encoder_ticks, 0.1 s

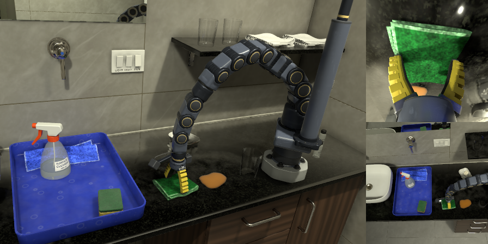R joints -25 21 -16 22 29 10 156, 333 275 838, -1 -1 -100, 78 -62 0, 68. Camera 97 1122 1462, 24 -87 -42, -95 -31 10
1767,2282,1866,2296,2383,2166,3825,68

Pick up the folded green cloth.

1766,2283,1866,2297,2384,2164,3825,58
